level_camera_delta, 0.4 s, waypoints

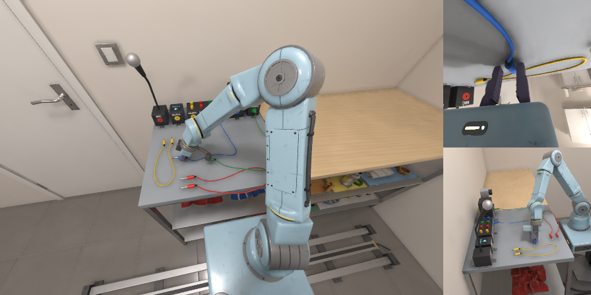R -173 516 395, -46 89 1, 0 1 -100, 25. Camera 535, 0 75 66, 100 0 0

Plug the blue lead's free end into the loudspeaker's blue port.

R500504500500499500500
